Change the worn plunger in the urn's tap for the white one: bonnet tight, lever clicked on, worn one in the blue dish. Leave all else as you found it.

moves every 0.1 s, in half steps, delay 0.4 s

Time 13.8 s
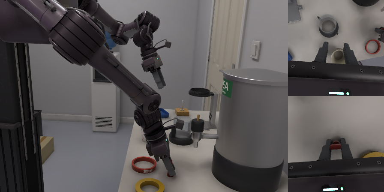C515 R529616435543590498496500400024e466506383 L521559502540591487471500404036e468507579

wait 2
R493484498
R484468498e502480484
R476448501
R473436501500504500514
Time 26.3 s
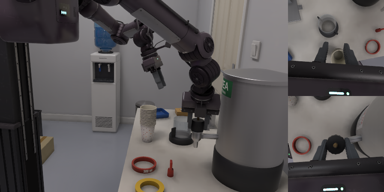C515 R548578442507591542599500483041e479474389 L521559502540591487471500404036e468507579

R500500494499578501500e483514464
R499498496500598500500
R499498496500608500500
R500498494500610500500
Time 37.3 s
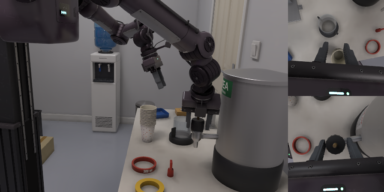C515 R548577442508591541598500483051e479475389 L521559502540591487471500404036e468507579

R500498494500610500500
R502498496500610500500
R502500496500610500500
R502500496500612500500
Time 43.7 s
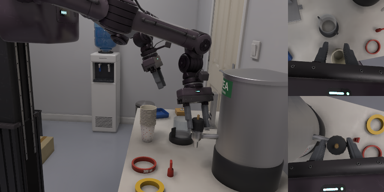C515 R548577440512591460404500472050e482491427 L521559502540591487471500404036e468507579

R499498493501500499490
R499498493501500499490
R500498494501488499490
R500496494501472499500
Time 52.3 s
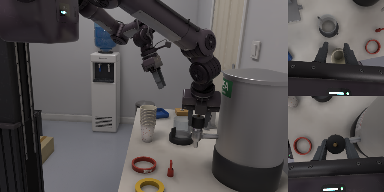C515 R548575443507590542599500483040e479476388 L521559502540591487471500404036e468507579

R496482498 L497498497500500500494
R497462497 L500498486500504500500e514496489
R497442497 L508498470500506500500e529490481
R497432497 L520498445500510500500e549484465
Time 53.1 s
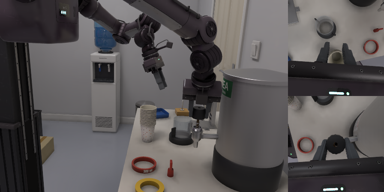C515 R548568443508590542599500483040e478472386 L522559499540591486469500405030e471506577

R469500436501544501500e456502437 L535498403500520500500e542490419
R465506426500554500500 L532498403500520500500
R464506418500558500500 L531500405500520500500
R463508417500558500500 L531500416500516500500
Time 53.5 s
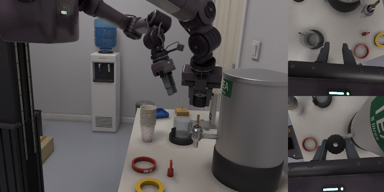C515 R546556439512591541596500474040e475466380 L531559477537591482455500411030e485499564

R463508417500556500500 L526500429500514500500
R468506428500550500500 L518500450499510501500
R472504441499544501500 L512498469499508501500
R478504460499532501500 L505498487
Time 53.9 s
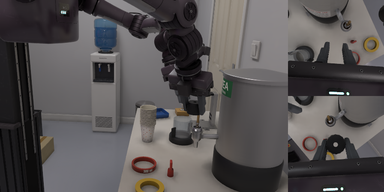C515 R539558421527590533577500436040e462467364 L539560456533592477442500419030e493497545

R487502474499520499500 L500498500
R492500486499510499500
hold
hold
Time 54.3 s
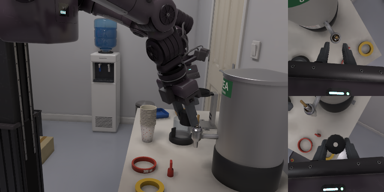C515 R533559406537590521549501413040e448469354 L543560445530592475436500423030e496495533

hold
hold
R498496504
R498496507 L496498504
L497498506
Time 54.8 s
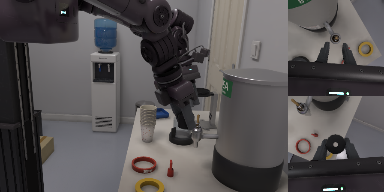C515 R531560403539590518543500410040e445469352 L543560445530592475436500423030e496495533

hold
hold
L509510495
L517522486
L516532485
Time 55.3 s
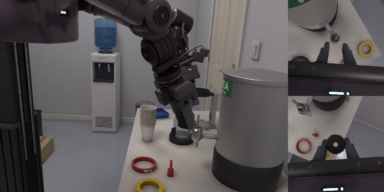C515 R531560403539590518543500410040e446469352 L543560445530592474436500423030e496495533

L514538489
L510532493
L504520496
L500510500
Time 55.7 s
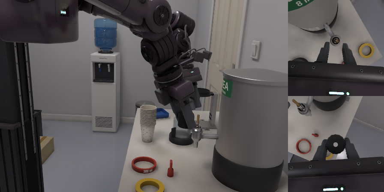C515 R531560403539590518543500410040e446469352 L545562444530592474436500423030e496496530

hold
hold
L497496503499500499470
hold
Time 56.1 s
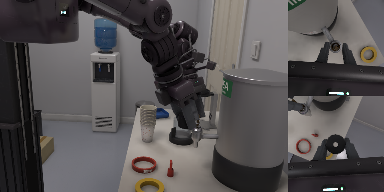C515 R532560403539590519543500410040e446469352 L548570441530592475436500423030e495497526

hold
hold
hold
hold
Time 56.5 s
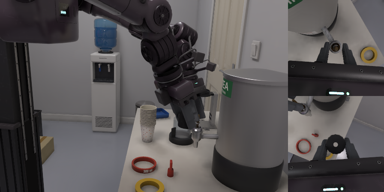C515 R531560403539590518543500410040e446469352 L548570441530592474436500423030e495498527

hold
hold
hold
hold
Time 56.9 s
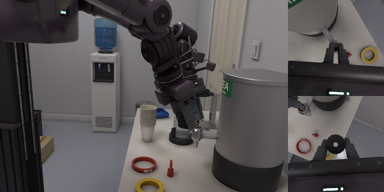C515 R532560403539590518543500410040e446469352 L548570441531592474436500423009e495498527

L497490503
L497478503
L499460501
L497446503
L497436506
L495438513500498500500
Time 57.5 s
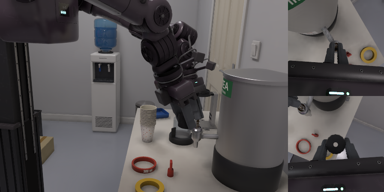C515 R532560403539590518543500410040e446469352 L548570441531592474436500423006e495498527

L491458534501494501500
L487480559500490500500
L482500583500488500500
L478512598500484500500
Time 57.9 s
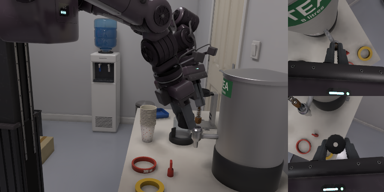C515 R532560403539590519543500410040e446469352 L548557441531591474436500423006e497493528

L479520603500482500500
L478524601500484500500
L479526600500484500500
L479526600500482500500
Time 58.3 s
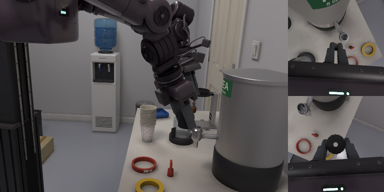C515 R532560403539590519543500410040e446469352 L546554453532592476441500419006e496493539

L479528600501482501500
L479528600501484501500
L478528601500484500500
L478528601500484500500
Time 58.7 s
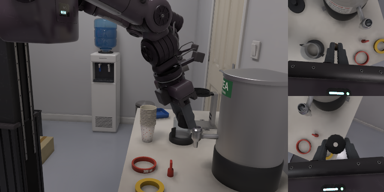C515 R532560403539590518543500410040e446469352 L541560478536591481454500411007e490496558

L478528598500484500500
L478528598500482500500
L478528598500482500500
L478528598500484500500
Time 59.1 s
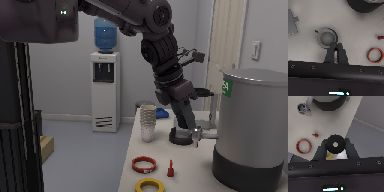C515 R532560403539590519543500410040e446469352 L537566500538592487466500406007e479496575

L479528600500484500500
L479528600500484500500
L478528598500484500500
L478528598499482499500
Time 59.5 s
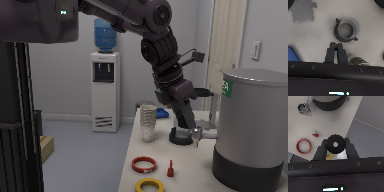C515 R531560403539590518543500410040e446469352 L532573523539592492479500402007e466493589

L479526597499482499500
L479526597500484500500
L478528598501484499500
L478528596501484499500
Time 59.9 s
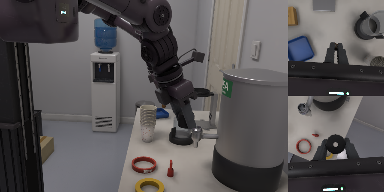C515 R532560404539590518543500410040e446469352 L528579545539592497492500400006e453486598

L479522586500484500500
L483518572500486500500
L486514552500492500500
L491508531500496500500
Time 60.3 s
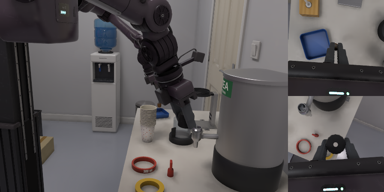C515 R532560404539590518543500410040e446470352 L524585564540592501503500400007e445479602

L495502515
hold
hold
hold
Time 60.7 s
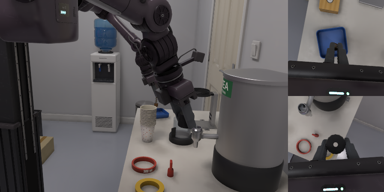C515 R532560404539590518543500410040e446470352 L520590582540592505513499401007e441475603

hold
hold
L499498496
hold
L499498496
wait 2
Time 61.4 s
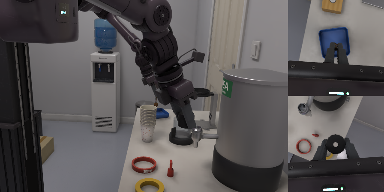C515 R532560404539590518543500410040e446470352 L520590583540592505514500401007e441475603

L503506503500498500500
L508516506
L508530506
L506538503
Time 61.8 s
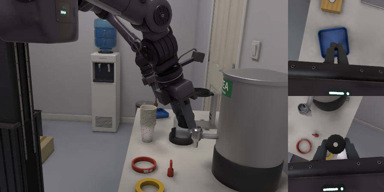C515 R532560404539590518543500410040e446470352 L520590582540592505514500401007e441475603

L500540500
L497534500
L497526500
L497516497
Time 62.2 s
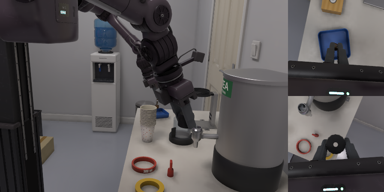C515 R531560404539590518543500410040e446470352 L522593583540592505515499401007e443478602

L499506499
hold
hold
L499502499
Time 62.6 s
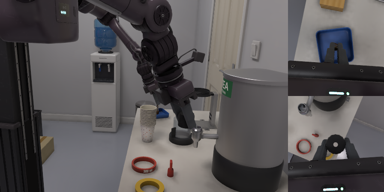C515 R532560404539590518543500410040e446470352 L522602583539592505515499401007e445484601

L500500500
hold
hold
hold
L497500500500500500523
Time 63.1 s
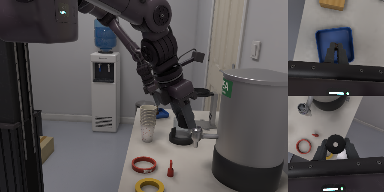C515 R531560403539590518543500410040e446470352 L522603583539592506515500401007e446484601

hold
hold
hold
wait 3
L499508499
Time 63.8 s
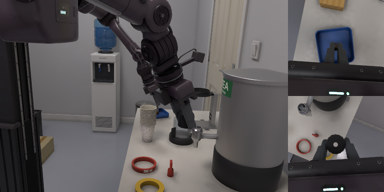C515 R532560404539590518543500410040e446470352 L522603583539592505515499401008e446484601

L500520497
L499526499
L497522500
L499512499
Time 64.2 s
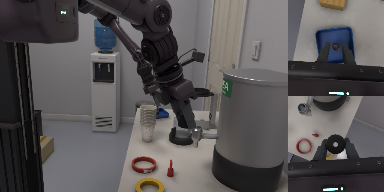C515 R532560404539590518543500410040e446470352 L522604584539592505515499401030e446484601

L499504499
hold
L496498498501500499482
hold
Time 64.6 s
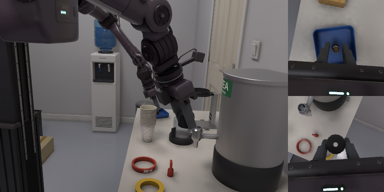C515 R532560404539590518543500410040e446469352 L522609583539592505515499401030e447488599

hold
hold
hold
hold
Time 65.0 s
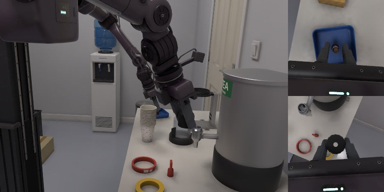C515 R532560404539590518543500410040e446469352 L522609583540592506515500401030e447489599

hold
L497498500500500500495
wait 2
L499488499
L499476499
L499458499
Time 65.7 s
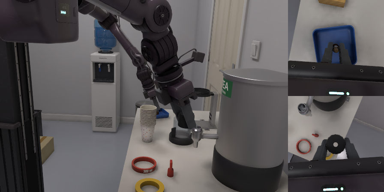C515 R532560404539590518543500410040e446470352 L522609583540592506515500401015e447488599

L500440500
L499428499
L500426500
L514442503
L534462509500502500500
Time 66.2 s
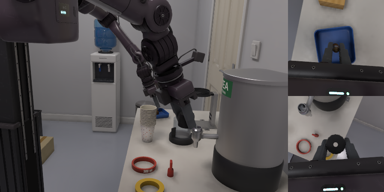C515 R532560404539590518543500410040e446470352 L522604583540592506515500401015e446485600

L560482517500504500500
L581496522500504500500
L586502521500504500500
L575502518500504500500
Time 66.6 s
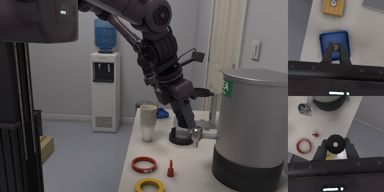C515 R531560404539590518543500410040e446469352 L524590584540592506515500401015e442477603

L552500514
L531496509
L513496502
hold
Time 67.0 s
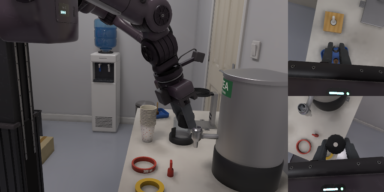C515 R532560404539590518543500410040e446470352 L540588588540592504511500401015e450484600

L497498500
hold
L500498500
L513498502500502500500
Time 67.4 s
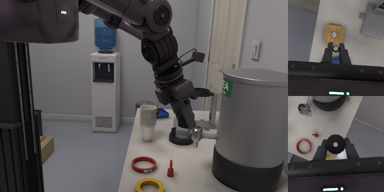C515 R532560404539590518543500410040e446469352 L549588591540592504511500401015e455488596

L528500506
L539502510
L542506512
L527516508
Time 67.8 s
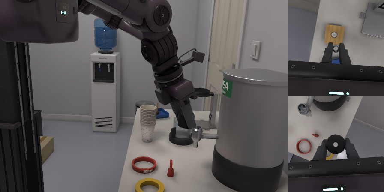C515 R532560404539590518543500410040e446469352 L549588591540592504511500401015e455488596

L508524503
L500524500
L496524498
L496532498
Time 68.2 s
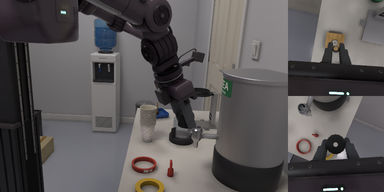C515 R532560404539590518543500410040e446469352 L558589593540592503510499400015e462492591

L496540498
L497544497
L499542499
L497532500
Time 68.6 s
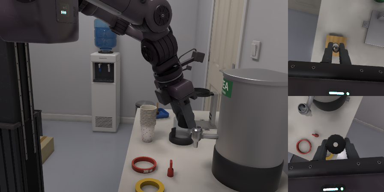C515 R532560404539590518543500410040e446469352 L559595594540592504510500400015e465496588

L496520498
hold
hold
hold
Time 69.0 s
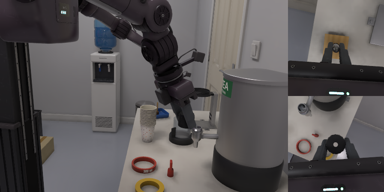C515 R532560404539590518543500410040e446469352 L559606593540592503510499400015e468501583

hold
L497500500501500501515
hold
hold
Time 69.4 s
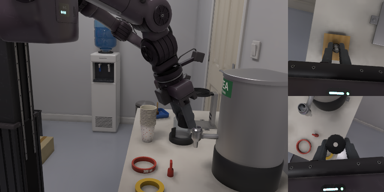C515 R531560404539590518543500410040e446469352 L559608593540592504510500400015e468503582

hold
hold
hold
L497488497
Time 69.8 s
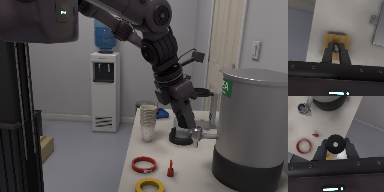C515 R531560403539590518543500410040e446469352 L559608593539592504510500400015e469503581

L497476497
L499468499
L497468500
L496478498
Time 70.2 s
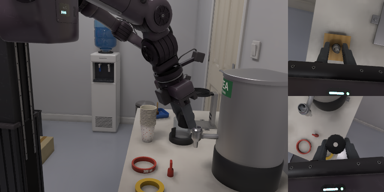C515 R532560404539590518543500410040e446470352 L559609593539592504510500400030e469503581

L497488500
L499496499
hold
L497498497499500499470
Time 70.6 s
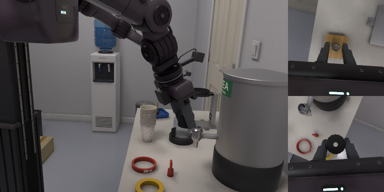C515 R531560404539590518543500410040e446469352 L559603593539592504510501400030e467500584

hold
hold
hold
hold
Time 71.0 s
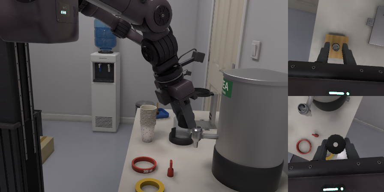C515 R532560404539590518543500410040e446469352 L559602593539592504510500400030e467499585

hold
hold
hold
hold
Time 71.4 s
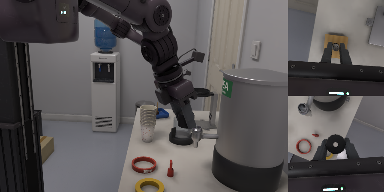C515 R532560404539590518543500410040e446469352 L559602593540592504510500400010e466499585

hold
L497488500
L497476500
L497456500
L496442493
L491442481501502501500
L485452461500506500500
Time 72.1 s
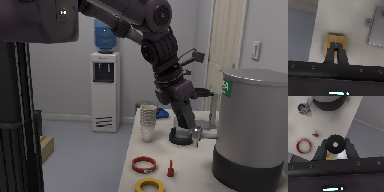C515 R532560404539590518543500410040e446469352 L559601594540592504510500400007e466499586

L479462434500510500500
L473472410500514500500
L470476399500516500500
L467476396500516500500
